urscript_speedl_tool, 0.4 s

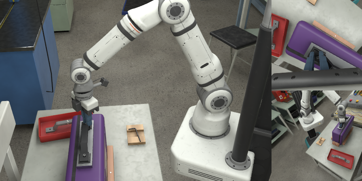R -195 822 942, 0 100 0, 65 0 -76, 13. Base. Camera 1793, -1 59 81, 100 2 0

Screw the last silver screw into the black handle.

speedl(in_tool([-0.007, -0.012, -0.001, -0.01, 0.00, -2.00]), a=5)
rq_move(225)
set_base([0.000, 0.000, 0.000])
